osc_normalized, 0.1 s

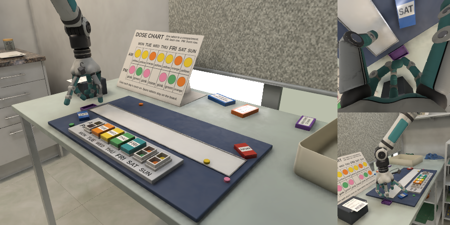R 528 416 58, 1 -8 -100, -11 99 -8, 63, tips 0 -66 147, 112 -37 130, 16 21 147, -16 21 146, 12 4 121. Base. Camera 151 -470 383, 61 69 -40, 75 -66 -1

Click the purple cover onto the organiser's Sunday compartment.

[-0.004, 0.002, -0.020, -0.016, 0.001, 0.000, 0.20, 0.000, 0.000, 0.000, 0.000, 0.000, 0.000, 0.000, 0.000, 0.000, 0.000, 0.000, 0.000, -0.004, 0.001, 0.010, 0.000, 0.000, 0.000]
